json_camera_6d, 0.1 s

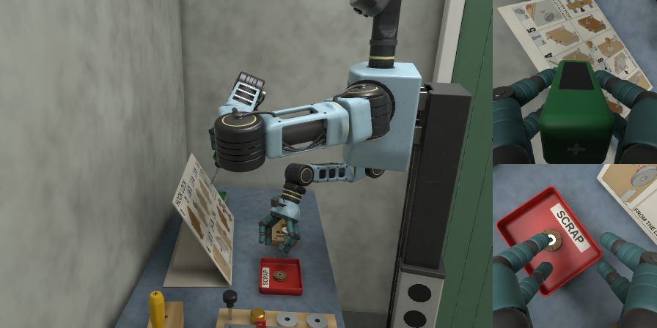R 84 237 1184, -35 93 -13, -78 -21 59, 51, tips 18 -34 131, 19 34 131, -19 34 131, -19 -34 131. L -62 -41 1151, -30 68 67, 67 65 -36, 35, tips 17 26 130, 19 -25 130, -19 -24 130, -19 24 130. Base. Camera 706, 1 -94 -33
{"right": {"position": [0.084, 0.237, 1.184], "rotation": [-0.518, -0.302, -0.800, -0.782, -0.213, 0.587], "gripper": 0.051, "thumb": [0.018, -0.034, 0.131], "index": [0.019, 0.034, 0.131], "middle": [-0.019, 0.034, 0.131], "ring": [-0.019, -0.034, 0.131]}, "left": {"position": [-0.062, -0.041, 1.151], "rotation": [0.679, -0.340, 0.651, 0.669, 0.653, -0.356], "gripper": 0.035, "thumb": [0.017, 0.026, 0.130], "index": [0.019, -0.025, 0.130], "middle": [-0.019, -0.024, 0.130], "ring": [-0.019, 0.024, 0.130]}, "base": [0.000, 0.000, 0.000]}

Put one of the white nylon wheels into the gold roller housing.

{"right": {"position": [0.073, 0.207, 1.243], "rotation": [-0.579, -0.319, -0.750, -0.718, -0.235, 0.655], "gripper": 0.051, "thumb": [0.018, -0.034, 0.131], "index": [0.019, 0.034, 0.131], "middle": [-0.019, 0.035, 0.131], "ring": [-0.019, -0.034, 0.131]}, "left": {"position": [-0.061, -0.042, 1.151], "rotation": [0.679, -0.339, 0.651, 0.669, 0.653, -0.357], "gripper": 0.020, "thumb": [0.017, 0.002, 0.122], "index": [0.025, 0.013, 0.110], "middle": [-0.013, 0.010, 0.114], "ring": [-0.013, -0.011, 0.112]}, "base": [0.000, 0.000, 0.000]}
